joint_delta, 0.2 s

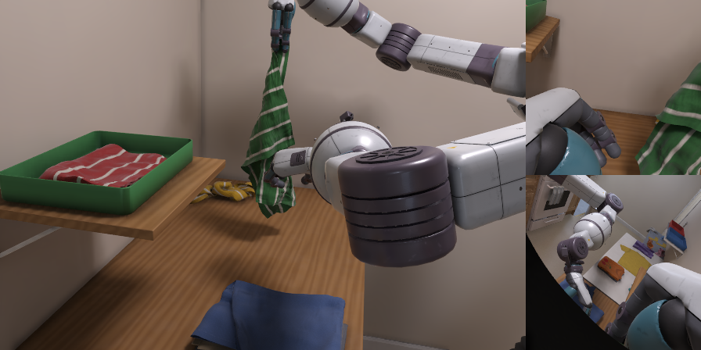R joints 109 47 -61 76 120 -102 -56, 706 -276 591, 0 4 -100, -12 99 4, 0, tips 20 47 154, 31 62 155, 6 60 154. L joints 96 39 -97 123 23 -51 132, 626 -109 277, 7 -73 -68, -99 -11 1, 40, tips 21 -28 153, 30 -88 154, 6 -88 155. Torso joints 525. Base. Camera 468 974 669, 20 -92 -33, -97 -23 4

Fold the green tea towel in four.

R506475496469510444427500t503516494i498488496m500495498 L492502503497492513502499t500500500i500501500m500500500 B500500500
